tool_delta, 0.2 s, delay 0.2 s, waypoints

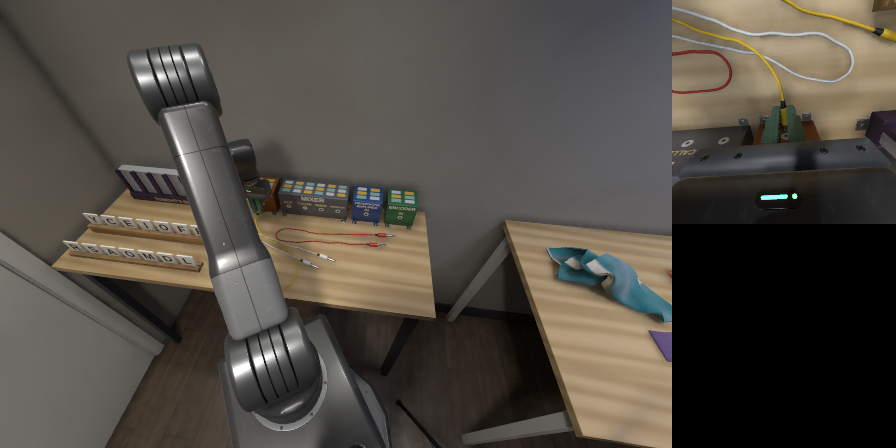R -268 670 656, 0 100 0, -99 0 14, 8. Camera 721, 0 75 66, 100 0 0

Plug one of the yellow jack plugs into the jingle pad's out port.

R494499500500500499492
